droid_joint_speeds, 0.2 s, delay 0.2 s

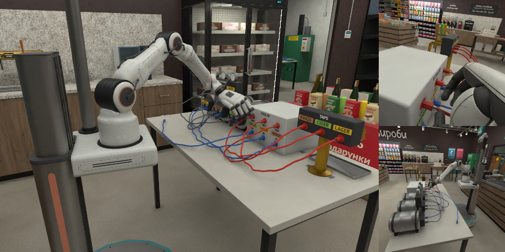R joints -37 54 72 142 -82 0, 761 262 954, 51 -8 -86, 17 -97 19, 13, tips 24 42 155, 25 91 157, 9 62 105, -14 57 94, -30 56 85. Torso joints 591. Base. Camera 44 -959 1362, 28 91 -32, 95 -30 -1

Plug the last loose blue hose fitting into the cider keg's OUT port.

[-0.24, -0.46, 0.88, -0.48, 0.58, 0.07, 0.89, 0.000, 0.000, 0.000, 0.000, 0.000, 0.000, 0.000, 0.000, 0.000, 0.000, 0.000, 0.000, 0.000, 0.000, 0.000, 0.000, 0.000, 0.000, 0.00]
